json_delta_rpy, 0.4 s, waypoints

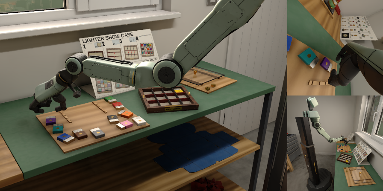R 804 -166 51, 12 -41 -90, 95 31 -1, 24, tips 22 26 128, 22 86 130, 8 52 90, -14 49 80. Base. Camera 339 965 629, 7 -91 -40, -100 -8 1

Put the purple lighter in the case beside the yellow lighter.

{"arm": {"position": {"x": 2.0, "y": 0.2, "z": -14.0}, "rotation": {"roll": 0.5, "pitch": -0.7, "yaw": 0.4}, "grip": 0.20, "thumb": {"thumb_x": 0.1, "thumb_y": -0.1, "thumb_z": 0.0}, "index": {"index_x": -0.5, "index_y": 0.5, "index_z": 0.1}, "middle": {"middle_x": 0.0, "middle_y": 0.0, "middle_z": 0.1}, "ring": {"ring_x": 0.0, "ring_y": 0.0, "ring_z": 0.1}}, "base": {"forward": 0.1, "left": 0.0, "turn_left": 0.0}}
